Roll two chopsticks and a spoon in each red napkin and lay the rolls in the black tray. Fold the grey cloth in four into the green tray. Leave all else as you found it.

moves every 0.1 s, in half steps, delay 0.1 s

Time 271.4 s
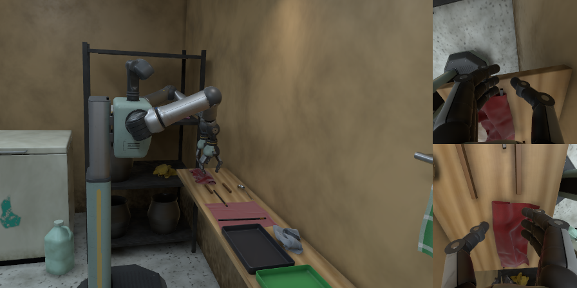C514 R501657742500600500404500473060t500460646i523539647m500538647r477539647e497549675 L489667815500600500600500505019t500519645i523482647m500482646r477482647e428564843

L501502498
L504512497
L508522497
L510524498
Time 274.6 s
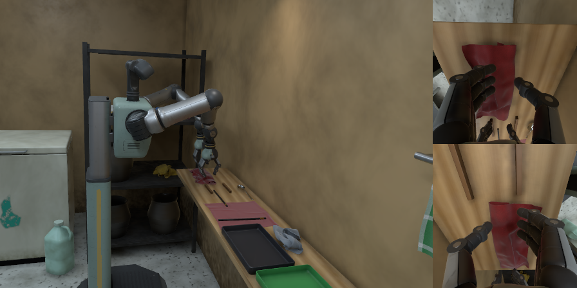C514 R500661741503600505404504473042t500469645i523529647m500529646r477529647e498552673 L488660784512599499596489524033t500526645i523476647m500475647r477476647e436560836

R496504498503500499500t500501500i500499500m500500501r500499500 L491504454497496496500
Rt500504499i500498499m500498499r500498499 L494502480
Rt500501500i500499500m500499500r500499500 L497502496500500500500
hold
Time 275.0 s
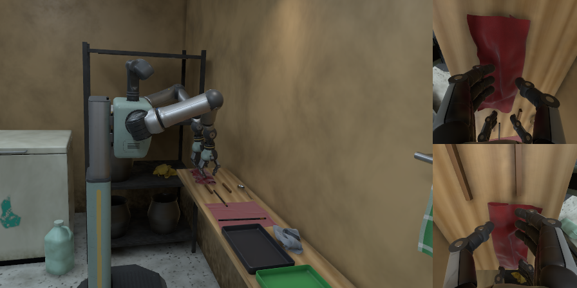C514 R499662741504600507404505473036t500472645i523525647m500526647r477525647e499552672 L487661774515599499595486527036t500527645i523474647m500474647r477474647e441560832

Rt500504500i500498500m500498500r500498500 L498502499
R498506499t500508498i500495499m500495499r500495499 L499508497
R497516501498500499500t500499500i500499500m500500501r500499500e498502514 L503520495503500499500
R499524502t500499501i500501500m500501500r500501500 L503528495
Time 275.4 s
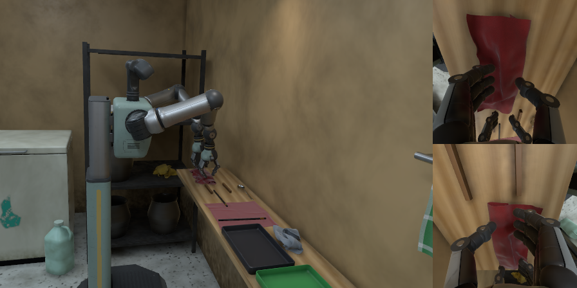C514 R499663741504600507404505473027t500477644i523522646m500522646r477522646e499552672 L487662774515599499595486527036t500527645i523474647m500474647r477474647e441560832

R498526504498500499500 L503530495504500497500
R497526501t500499501 L503528495
R498522499 L502524496
R498518499 L498518499
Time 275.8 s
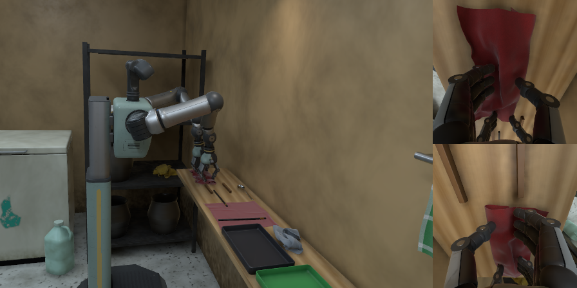C514 R499669742504600505404505473032t500474645i523524646m500524646r477523646e499556675 L488669773516599501595484527036t500527645i523474647m500474647r477474647e445565830

R498516499 L498516499
R498512499 L498512499
R498510499 L498510499
R500506500t500501500 L498506499t500499500i500501500r500501500
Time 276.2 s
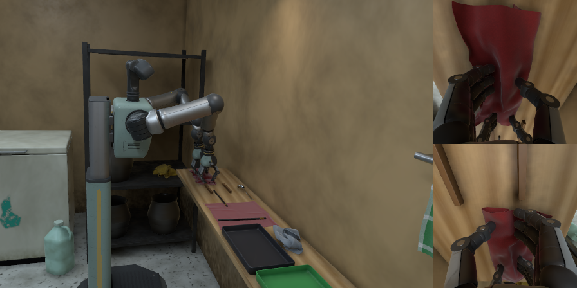C514 R499671742504600505404505473032t500474645i523524646m500524646r477523646e500557676 L488671773516599501595484527036t500527645i523474647m500474647r477474647e446566830

R500504500t500504499i500499500m500499500r500498500 Lt500495499i500503499m500502500r500503499
Rt500507498i500497500m500497500r500497500 L500502500t500492498i500504499m500504499r500504499
R501502498t500509497i500496499m500496499r500496499 L503502499t500490497i500505499m500505499r500505499
R503502499i500496499m500496499r500496499 L504502500499500502500i500504499m500504499r500504499
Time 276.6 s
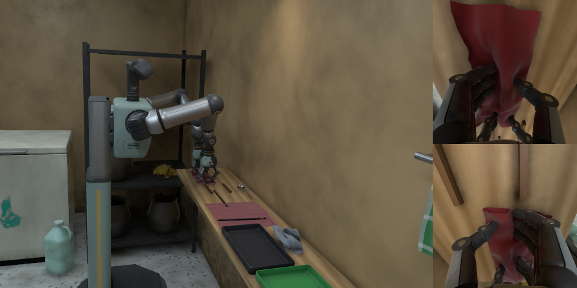C514 R500672742504600505404505473026t500479644i523522646m500522646r477522646e500558676 L488672773516599501595484527029t500523644i523477646m500477646r477477646e446567830

R504502500t500506499i500496500m500496499r500496499 L504500500t500494498i500504499m500504499r500504499
R504502502 L504500502
R504500502t500503500m500497500r500497500 L504500502499500502500t500497500i500504500r500502500
R504500500t500503500i500498500r500497500 L504502500t500497500m500502500r500502500
